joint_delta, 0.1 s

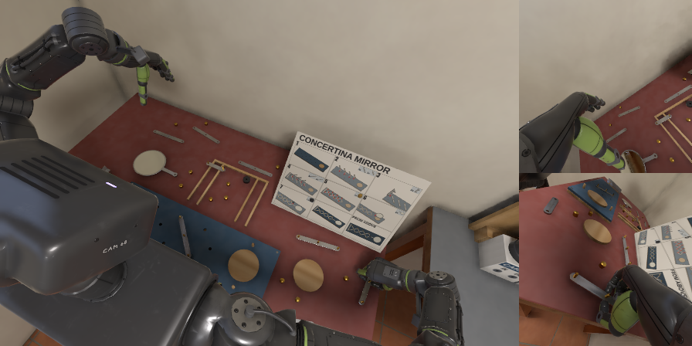R joints 56 80 -85 61 138 -76 -117, 339 -537 -4, -1 1 -100, 16 99 1, 4, tips 17 32 106, 18 60 108, 7 44 67, -10 40 60, -22 40 55. L joints 109 58 -70 110 83 -97 50, 457 251 384, 0 0 -100, -100 0 0, 96, tips 15 12 123, 21 -106 124, 4 -106 125, -13 -107 122, -28 -104 102. Torso joints 457. Base. Camera 48 -221 838, 52 18 -84, 41 -91 6

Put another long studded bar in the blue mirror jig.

R511514508518490492516498t500501499i501496498m500500499r500501499l500501499 L500501500500500500500500 B500500500
